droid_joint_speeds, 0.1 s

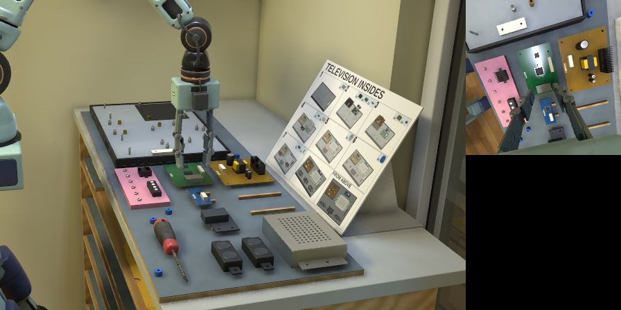R joints -14 28 -22 113 16 42 -107, 472 -32 79, 0 0 -100, 100 -1 0, 48. Torso joints 398. Base. Camera 53 -1458 644, 32 88 -35, 95 -32 4

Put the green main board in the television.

[0.03, 0.03, 0.01, 0.00, 0.02, -0.03, -0.04, 0.65, 0.000, 0.000, 0.000, 0.00]
